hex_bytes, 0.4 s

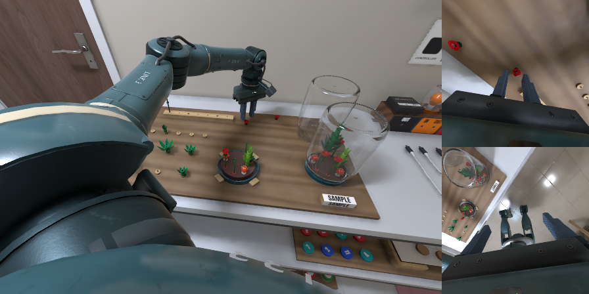R 334 21 116, 0 100 0, 68 0 -73, 110. L 101 421 610, 0 100 -1, -89 0 -46, 29. Base. Head 47 44. Camera 1295, 0 70 72, 100 0 0

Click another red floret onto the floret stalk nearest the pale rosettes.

80080080080080080000080D80585C800800800BD5800800800800800
